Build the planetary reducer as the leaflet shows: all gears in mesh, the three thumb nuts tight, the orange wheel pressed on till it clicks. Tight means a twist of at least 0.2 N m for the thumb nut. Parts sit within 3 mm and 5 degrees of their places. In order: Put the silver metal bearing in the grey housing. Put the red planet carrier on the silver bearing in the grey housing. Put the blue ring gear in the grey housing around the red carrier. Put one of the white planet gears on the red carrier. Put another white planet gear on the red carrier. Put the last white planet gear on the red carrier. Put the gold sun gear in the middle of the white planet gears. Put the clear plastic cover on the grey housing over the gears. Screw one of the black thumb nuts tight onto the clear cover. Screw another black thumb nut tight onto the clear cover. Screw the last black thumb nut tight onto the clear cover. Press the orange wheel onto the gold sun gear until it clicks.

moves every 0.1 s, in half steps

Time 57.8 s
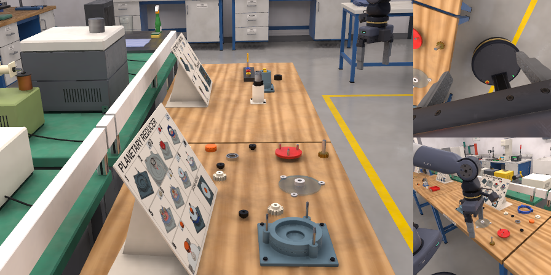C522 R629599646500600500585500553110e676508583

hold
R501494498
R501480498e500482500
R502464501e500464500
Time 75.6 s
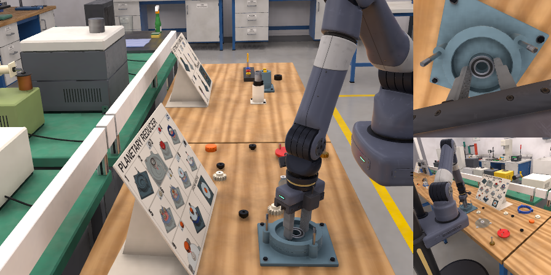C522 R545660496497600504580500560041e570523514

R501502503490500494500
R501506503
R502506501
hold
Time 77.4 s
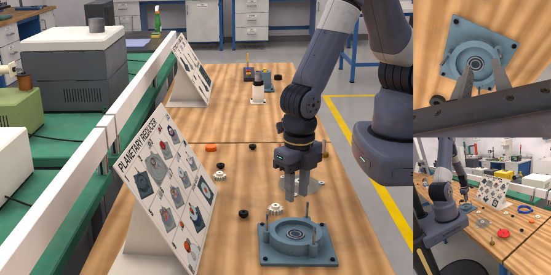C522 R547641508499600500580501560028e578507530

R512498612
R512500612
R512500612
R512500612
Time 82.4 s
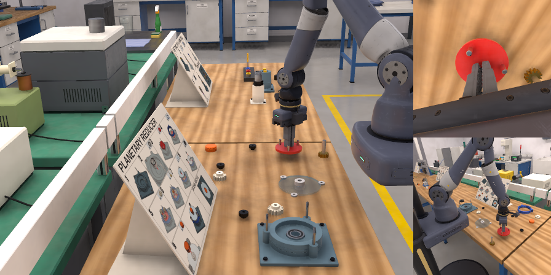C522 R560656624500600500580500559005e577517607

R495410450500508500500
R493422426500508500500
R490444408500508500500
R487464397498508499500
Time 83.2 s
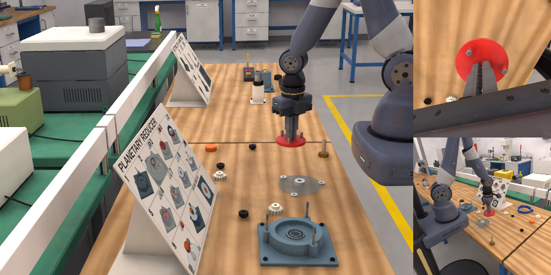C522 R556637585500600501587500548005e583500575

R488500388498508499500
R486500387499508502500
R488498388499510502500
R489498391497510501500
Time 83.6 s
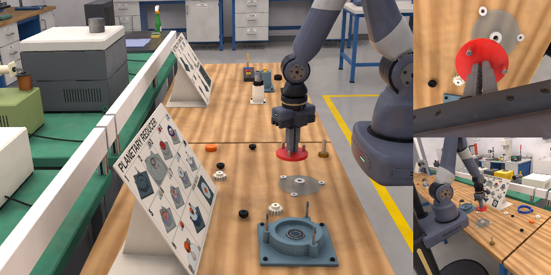C522 R553637561500600501591500542005e581499561

R488500388497508501500
R486500387498508499500
R488498388498508499500
R488500388497508501500
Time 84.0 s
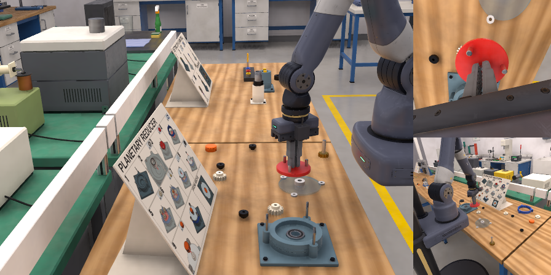C522 R550637537500600501593500536005e581501547

R487500390499510502500
R487500390500510500500
R487498390498508499500
R487498390497508501500
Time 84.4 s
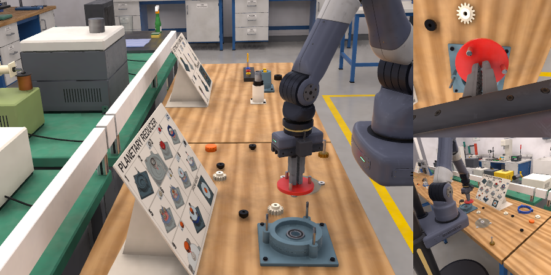C522 R547637513500600501595500530005e581504534

R488506395497508501500
R493536426498506499500
R494566459500504500500
R497566486
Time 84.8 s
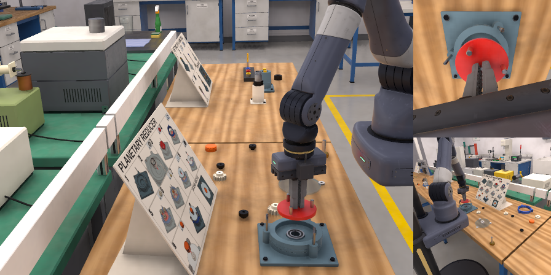C522 R545645496500600501597500525005e576512522

R499546497
R501522503
R501506503
hold
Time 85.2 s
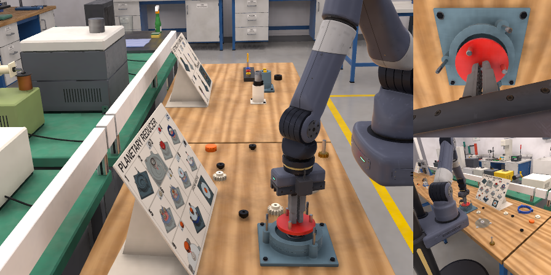C522 R545651496500600501597500525005e573517519

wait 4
R502496504
hold
hold
hold
R502500501
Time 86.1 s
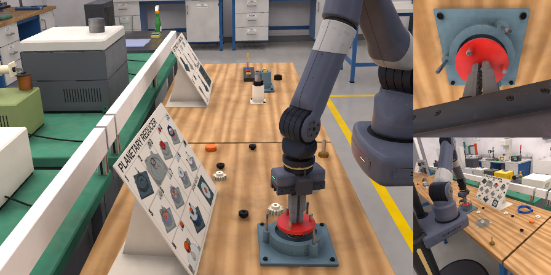C522 R545651496500600501597500525005e573517519

R500502500497500501500
R500504500
R502506501
R502508501
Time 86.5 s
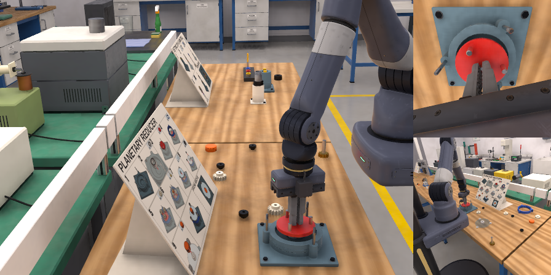C522 R545653495500600499597500525005e572517519

R501508503
R501506503
R502502501
R502502501
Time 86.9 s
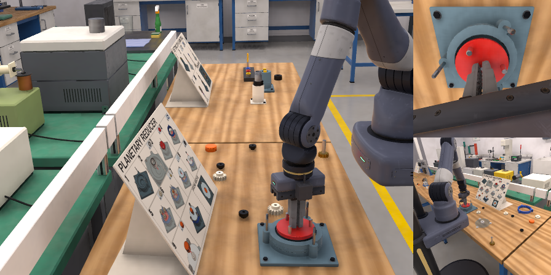C522 R545654495500600499597500525005e571519518

R501504503
R501506503
R502508501
R502508501
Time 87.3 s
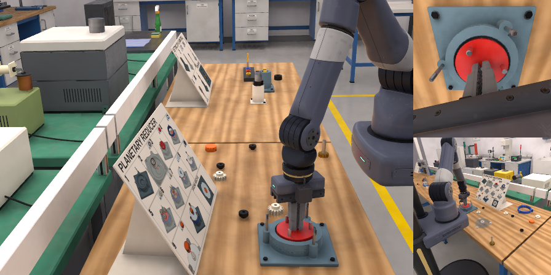C522 R545657496500600500597500525005e571520517

R502508501
R502506501
R502498501
hold
hold
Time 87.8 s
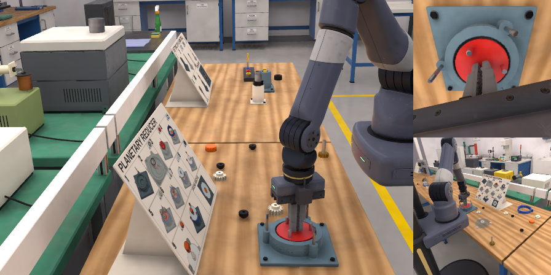C522 R545657496500600500597500525005e570521517

hold
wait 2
R502498501500500500514
R500498500500500500511
hold
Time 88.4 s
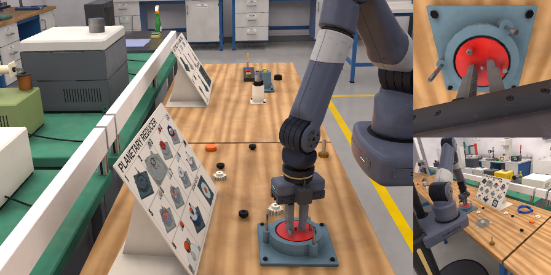C522 R545657495500600500597500525019e570521517

R501500503
R502494504
R502468504
R499442506
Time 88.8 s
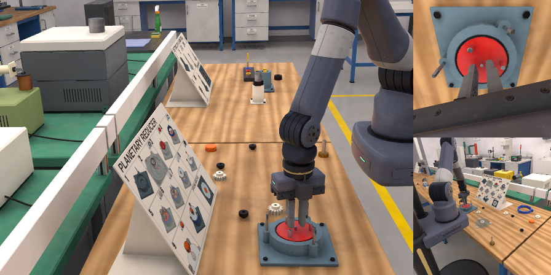C522 R545652496500600500597500525016e572519518

R490428520500494500500
R481430540500486500508
R467458567500480500500
R455486587500478500500
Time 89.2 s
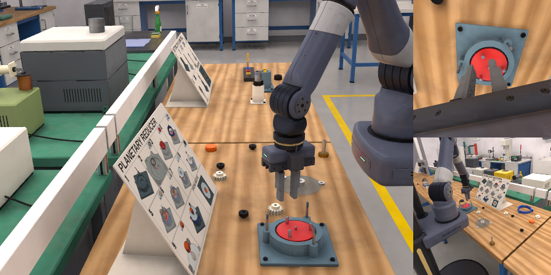C522 R539641506500600499593501536024e576510528

R450498596501476498500
R450500596500476500500
R452500595500476500500
R452500595502476501500
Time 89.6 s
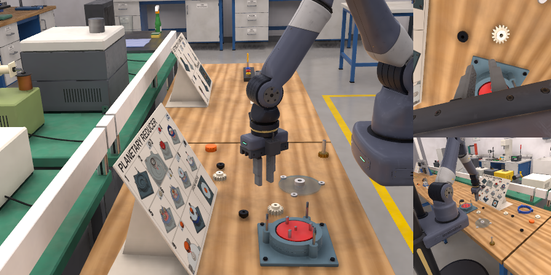C522 R528641527500600499585500553024e569510540

R450500596502476501500
R450500596500476500500
R450500596500476500500
R452500595502476501500
